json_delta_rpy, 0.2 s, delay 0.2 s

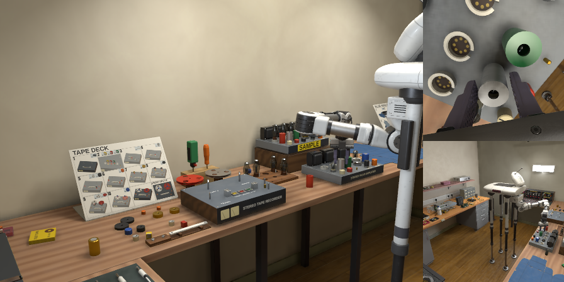R 607 -138 93, 0 0 -100, -75 -66 0, 42. Base. Camera -560 1444 610, 81 -55 -21, -57 -82 -3

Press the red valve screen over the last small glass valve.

{"arm": {"position": {"x": 1.3, "y": 18.1, "z": 24.6}, "grip": 0.42}}
